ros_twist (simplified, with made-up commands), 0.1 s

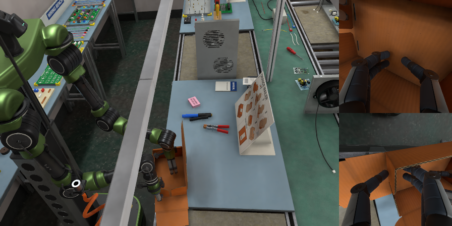R 488 -97 46, 10 31 -95, -16 94 29, 29, tips 0 -24 145, 12 23 147, -12 23 147. L 536 44 27, 12 -36 -93, -28 88 -38, 24, tips 0 21 146, 12 -20 146, -12 -20 146. Base. Camera 751 -872 1342, -15 71 -69, 99 10 -11

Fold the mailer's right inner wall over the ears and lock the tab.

right_twist: {linear: {x: -0.007, y: -0.012, z: -0.010}, angular: {x: -0.13, y: -0.05, z: -0.04}}
right_gripper: {position: 0.020}
right_thumb: {thumb_x: 0.000, thumb_y: 0.015, thumb_z: 0.000}
right_index: {index_x: 0.000, index_y: -0.013, index_z: 0.000}
right_middle: {middle_x: 0.000, middle_y: -0.014, middle_z: 0.000}
left_twist: {linear: {x: 0.000, y: 0.000, z: 0.000}, angular: {x: 0.00, y: 0.00, z: 0.00}}
left_gripper: {position: 0.046}
left_thumb: {thumb_x: 0.000, thumb_y: 0.000, thumb_z: 0.000}
left_index: {index_x: 0.000, index_y: 0.000, index_z: 0.000}
left_middle: {middle_x: 0.000, middle_y: 0.000, middle_z: 0.000}
cmd_vel: {linear: {x: 0.000, y: 0.000}, angular: {z: 0.00}}
